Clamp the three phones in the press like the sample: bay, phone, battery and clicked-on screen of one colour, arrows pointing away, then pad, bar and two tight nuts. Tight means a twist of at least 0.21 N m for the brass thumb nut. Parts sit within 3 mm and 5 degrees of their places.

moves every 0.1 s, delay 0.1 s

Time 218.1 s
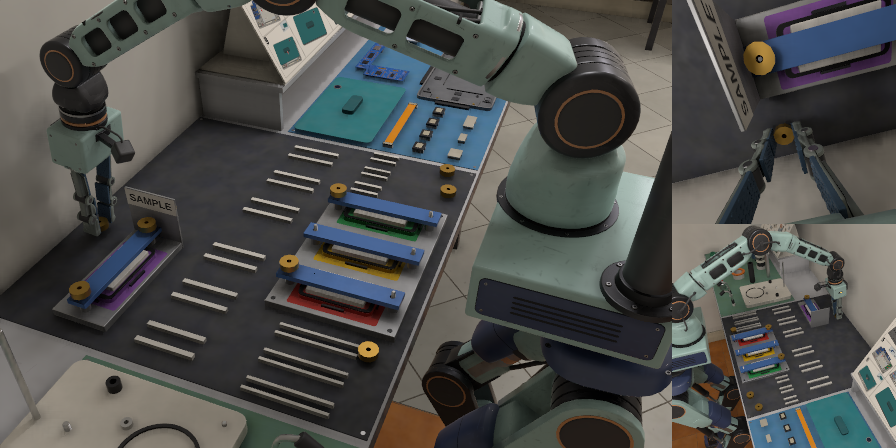C538 R405664467489599505464501407025e487556438

R519486529
R527484530500499500500e514477510
R534483524501490500500e519470510
R539484518501479499500
R542485510500464499500
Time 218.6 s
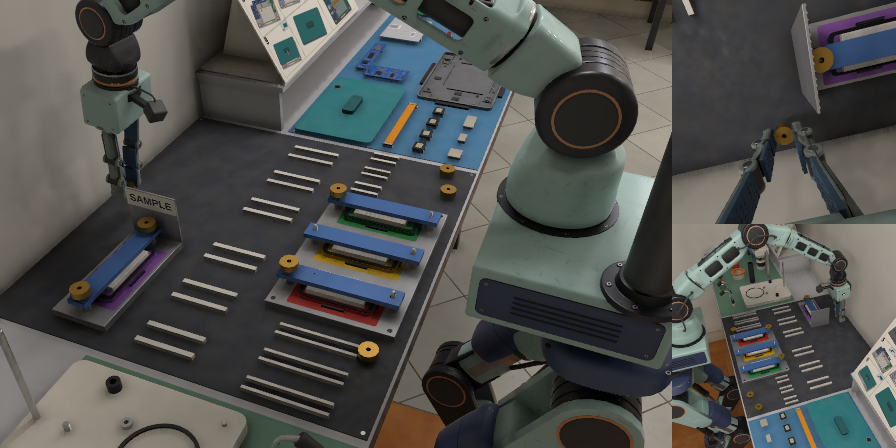C538 R417656481488599505469501405025e495545444

R544487503500452499500
R544489497500448499500
R544491493500448499500
R545493489500446498500
R544494487499446498500
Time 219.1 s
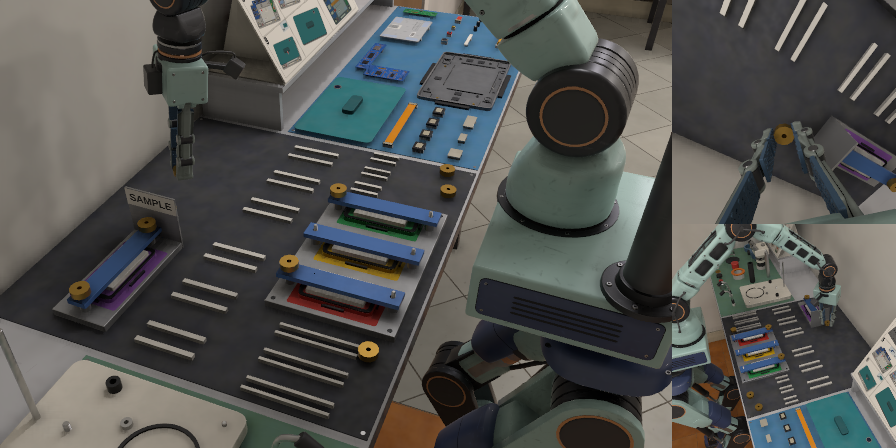C538 R440649482489599496551502414025e512528455

R543496485499447499500
R543498483499447499500
R543499481500446499500
R541501480500447499500e518488499
R541503479500447499500
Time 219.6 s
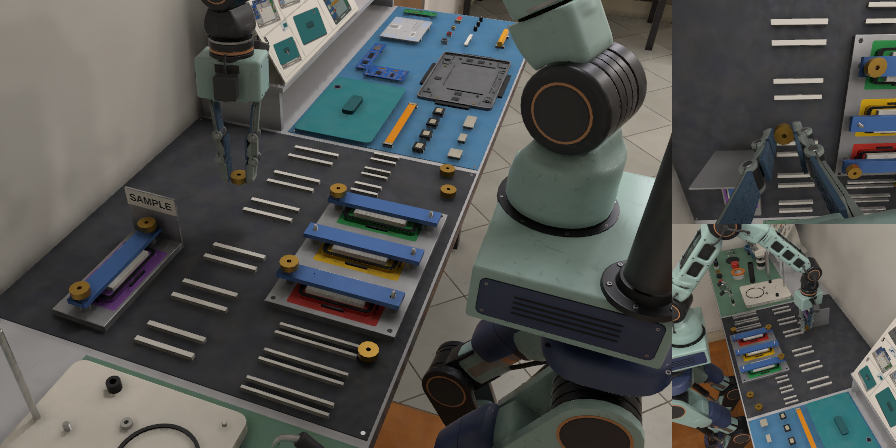C538 R467647472501599489600500508025e529519460

R540505479500448499500
R540508478500447499500
R537510478499449499500
R530510482499458499500
R521509487500470499500
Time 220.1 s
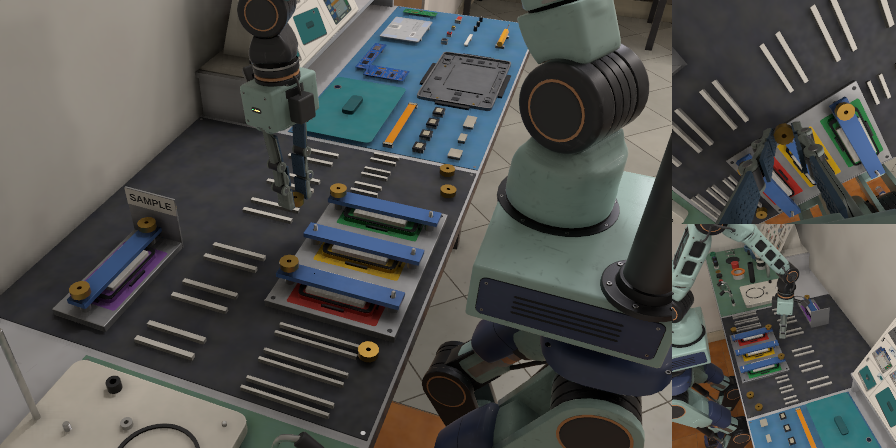C538 R486651462510599495557499582025e536515458

R510505494500484499500
R503502498
R500500500
hold
R500500500
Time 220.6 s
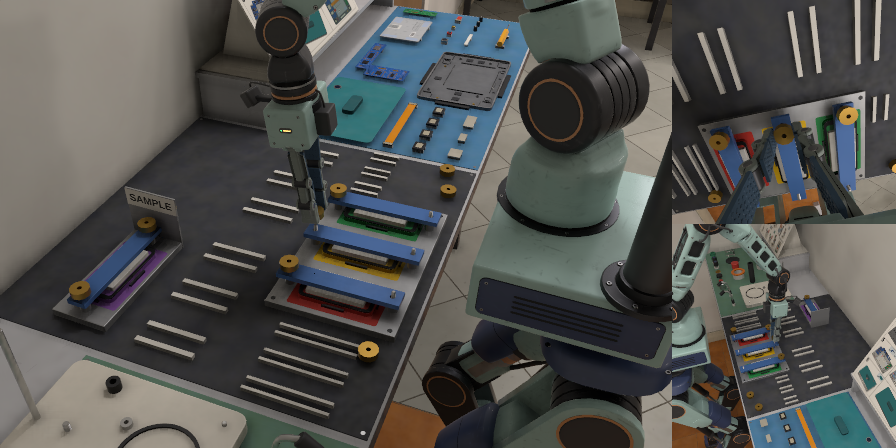C538 R492653458513599497531499595025e536514458

R500504499
R500507498
R500507498
R500505499
R500504500
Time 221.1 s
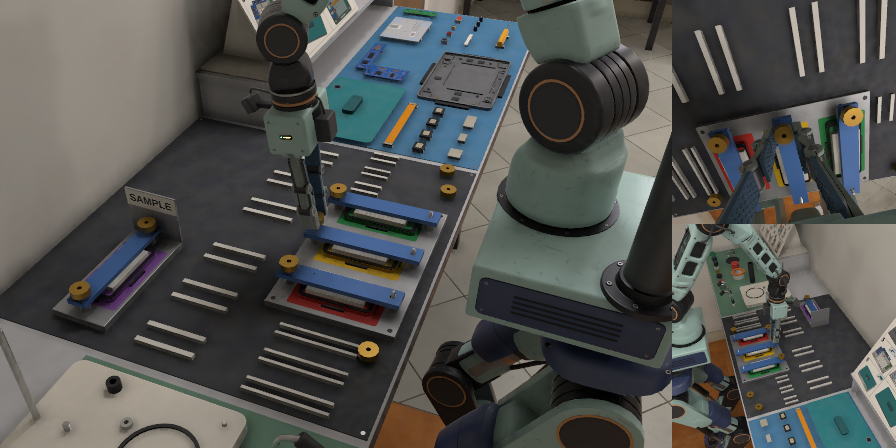C538 R492656458513599497531499595025e534516459

R500504500
R500504500
R501504500
hold
hold
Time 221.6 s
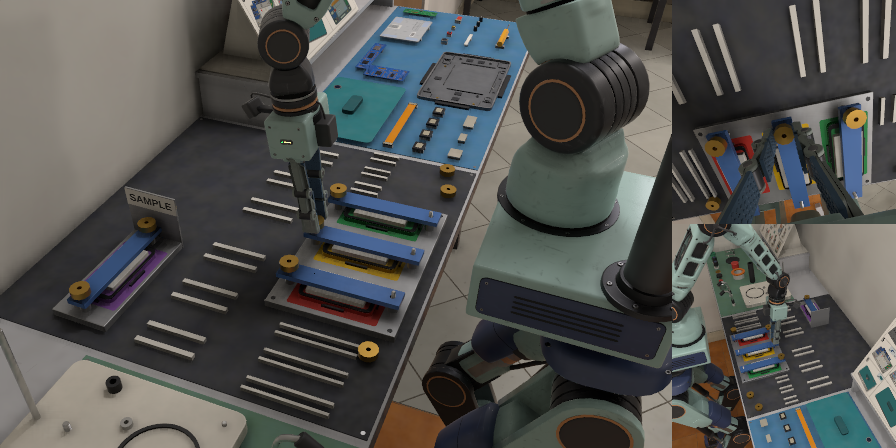C538 R492657458512599497531499595025e533516459

R500502500499500500514
hold
R500502500500500500500
hold
hold
